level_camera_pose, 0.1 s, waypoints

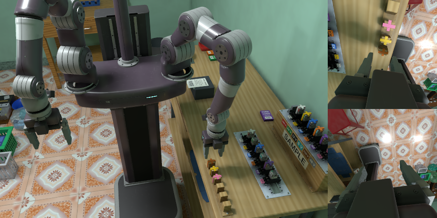R -387 661 624, 0 100 0, -99 0 -16, 94. L 173 892 753, 0 100 1, -99 0 -15, 52. Base. Camera 985, -2 65 76, 100 3 0
R403665406500600500401500484094 L543723438500600501401500485052 B500500500

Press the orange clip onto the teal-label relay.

L542726437501600500401501484052 B501500500
